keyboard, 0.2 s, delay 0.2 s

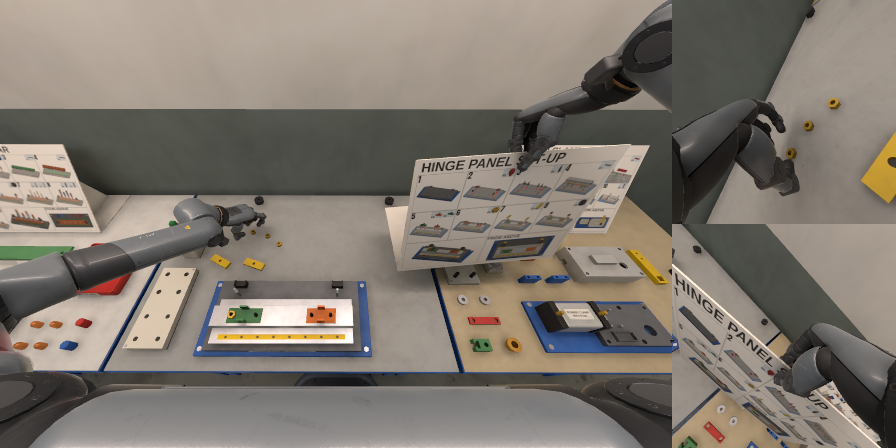R 361 272 366, 2 96 -28, -22 28 94, 0, tips 17 38 123, 24 52 125, 6 50 122, -13 47 121. L -296 625 462, -7 99 12, -63 5 -77, 27, tips 17 -16 108, 27 -76 109, 6 -43 74, -13 -40 67. Base. Head 0 52. Camera 664, 0 79 61, 100 0 0

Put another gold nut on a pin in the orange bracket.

L> a8 f2 w9 i1 e2 x10 thumb 1 -1 0 index 0 2 -1 middle 0 0 -1
